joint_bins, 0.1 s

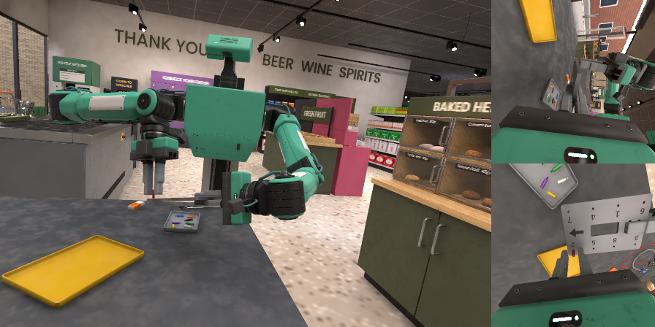R joints 84 36 -81 99 -108 81 -91, 664 -129 133, 32 11 -94, 40 88 25, 20. L joints 64 8 -43 43 -63 98 -9, 692 -12 132, -46 -85 -26, -32 -11 94, 6. Torso joints 565. Camera 1326 49 343, -98 5 -18, 3 99 11

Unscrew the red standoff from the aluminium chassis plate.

125 127 133 127 126 131 172 46 128 128 128 128 128 128 128 0 128
